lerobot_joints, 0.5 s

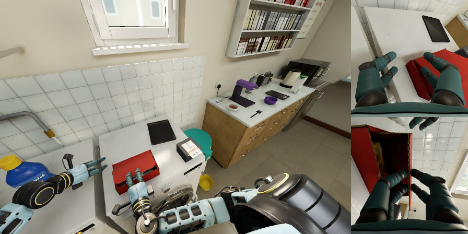R joints 12 19 -71 114 -57 -80 78, 443 -19 160, 97 -5 -22, 22 -1 98, 0, tips 19 -6 131, 19 9 131, -19 8 131, -19 -7 131. L joints 39 47 -54 97 62 -35 109, 590 123 146, 58 -56 -59, -44 -83 35, 53, tips 18 35 131, 19 -34 131, -19 -34 131, -19 34 132. Torso joints 811. Base. Camera 127 -42 675, 68 -41 -60, -51 -86 0
{"right_j1.pos": 12.4, "right_j2.pos": 19.3, "right_j3.pos": -71.5, "right_j4.pos": 113.7, "right_j5.pos": -57.2, "right_j6.pos": -79.6, "right_j7.pos": 78.4, "right_grip.pos": 0, "right_thumb_x.pos": 18.7, "right_thumb_y.pos": -6.4, "right_thumb_z.pos": 130.7, "right_index_x.pos": 18.6, "right_index_y.pos": 8.5, "right_index_z.pos": 130.5, "right_middle_x.pos": -18.6, "right_middle_y.pos": 8.4, "right_middle_z.pos": 131.0, "right_ring_x.pos": -18.6, "right_ring_y.pos": -6.8, "right_ring_z.pos": 130.7, "left_j1.pos": 39.0, "left_j2.pos": 46.8, "left_j3.pos": -54.3, "left_j4.pos": 97.1, "left_j5.pos": 62.5, "left_j6.pos": -35.0, "left_j7.pos": 109.0, "left_grip.pos": 48, "left_thumb_x.pos": 18.2, "left_thumb_y.pos": 35.4, "left_thumb_z.pos": 131.1, "left_index_x.pos": 18.6, "left_index_y.pos": -34.1, "left_index_z.pos": 131.0, "left_middle_x.pos": -18.6, "left_middle_y.pos": -34.4, "left_middle_z.pos": 131.5, "left_ring_x.pos": -18.6, "left_ring_y.pos": 34.4, "left_ring_z.pos": 131.5, "t1.pos": 810.8, "forward.pos": 0.0, "left.pos": 0.0, "turn_left.pos": 0.0}

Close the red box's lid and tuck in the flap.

{"right_j1.pos": 12.4, "right_j2.pos": 19.3, "right_j3.pos": -71.5, "right_j4.pos": 113.6, "right_j5.pos": -57.2, "right_j6.pos": -79.5, "right_j7.pos": 78.5, "right_grip.pos": 0, "right_thumb_x.pos": 18.7, "right_thumb_y.pos": -2.0, "right_thumb_z.pos": 128.8, "right_index_x.pos": 18.6, "right_index_y.pos": 0.7, "right_index_z.pos": 127.8, "right_middle_x.pos": -18.6, "right_middle_y.pos": -1.0, "right_middle_z.pos": 127.9, "right_ring_x.pos": -18.6, "right_ring_y.pos": -0.4, "right_ring_z.pos": 127.5, "left_j1.pos": 56.7, "left_j2.pos": 15.7, "left_j3.pos": -58.1, "left_j4.pos": 58.2, "left_j5.pos": 82.1, "left_j6.pos": -54.5, "left_j7.pos": 91.5, "left_grip.pos": 76, "left_thumb_x.pos": 18.2, "left_thumb_y.pos": 50.3, "left_thumb_z.pos": 131.1, "left_index_x.pos": 18.6, "left_index_y.pos": -50.5, "left_index_z.pos": 131.1, "left_middle_x.pos": -18.6, "left_middle_y.pos": -50.2, "left_middle_z.pos": 131.5, "left_ring_x.pos": -18.6, "left_ring_y.pos": 50.3, "left_ring_z.pos": 131.5, "t1.pos": 810.8, "forward.pos": 0.2, "left.pos": -0.1, "turn_left.pos": 0.0}
